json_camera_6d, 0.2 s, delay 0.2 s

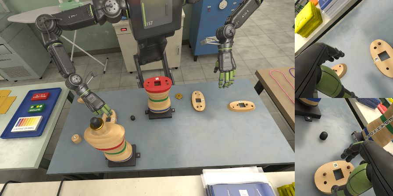R -235 73 827, 22 61 76, 73 41 -54, 64, tips 15 7 124, 24 86 125, 7 86 126, -10 41 65, -21 39 60. L 377 -105 783, 13 61 78, -1 -79 62, 96, tips 15 10 124, 21 -101 126, 3 -104 125, -13 -105 122, -28 -103 103. Base. Camera 738, -11 -61 -78
{"right": {"position": [-0.235, 0.073, 0.827], "rotation": [0.649, -0.671, 0.358, 0.729, 0.414, -0.545], "gripper": 0.064, "thumb": [0.015, 0.007, 0.124], "index": [0.024, 0.086, 0.125], "middle": [0.007, 0.086, 0.126], "ring": [-0.010, 0.041, 0.065], "little": [-0.021, 0.039, 0.060]}, "left": {"position": [0.377, -0.105, 0.783], "rotation": [-0.992, 0.085, 0.094, -0.009, -0.788, 0.616], "gripper": 0.096, "thumb": [0.015, 0.010, 0.124], "index": [0.021, -0.101, 0.126], "middle": [0.003, -0.104, 0.125], "ring": [-0.013, -0.105, 0.122], "little": [-0.028, -0.103, 0.103]}, "base": [0.000, 0.000, 0.000]}

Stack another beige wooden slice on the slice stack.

{"right": {"position": [-0.236, 0.075, 0.826], "rotation": [0.792, -0.562, 0.239, 0.574, 0.550, -0.606], "gripper": 0.064, "thumb": [0.015, 0.007, 0.125], "index": [0.024, 0.086, 0.125], "middle": [0.007, 0.086, 0.126], "ring": [-0.010, 0.041, 0.065], "little": [-0.021, 0.039, 0.059]}, "left": {"position": [0.377, -0.105, 0.783], "rotation": [-0.992, 0.084, 0.093, -0.009, -0.787, 0.616], "gripper": 0.096, "thumb": [0.015, 0.010, 0.123], "index": [0.021, -0.103, 0.125], "middle": [0.004, -0.105, 0.125], "ring": [-0.013, -0.105, 0.122], "little": [-0.028, -0.103, 0.103]}, "base": [0.000, 0.000, 0.000]}
